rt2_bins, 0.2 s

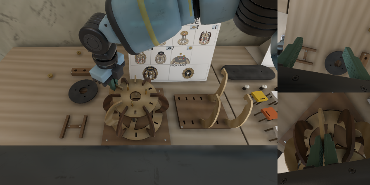R 452 94 156, 0 0 -100, 87 -50 0, 5. L 395 426 279, -2 21 -98, 100 5 -1, 76. Base. Head 0 57. Camera 178 0 532, 54 0 -84, 0 -100 0

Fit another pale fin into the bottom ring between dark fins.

0 128 128 128 128 128 128 211 128 128 128 128 128 128 79 128 128 128 128 128
